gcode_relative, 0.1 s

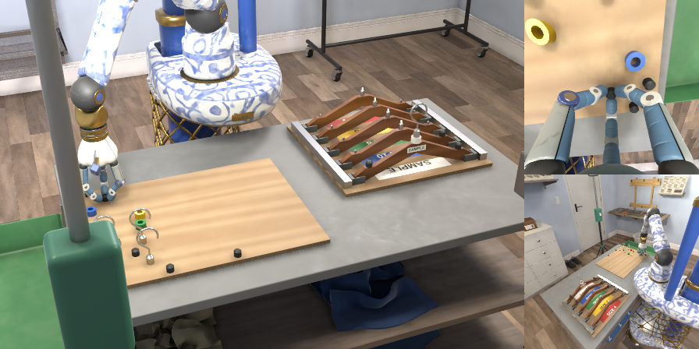R 389 -354 32, 1 1 -100, -65 -76 -1, 13, tips 0 -16 147, 12 7 147, -12 7 147. Base. Camera 1868 -476 921, -82 28 -51, 33 94 -2

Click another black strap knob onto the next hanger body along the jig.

G91 G1 X-0.1 Y11.6 Z6.3 A0.0 B0.0 C2.2 S0.0
M100 (thumb) 0.0 2.0 -1.3
M100 (index) -2.0 -1.1 -1.4
M100 (middle) 2.1 -1.0 -1.5
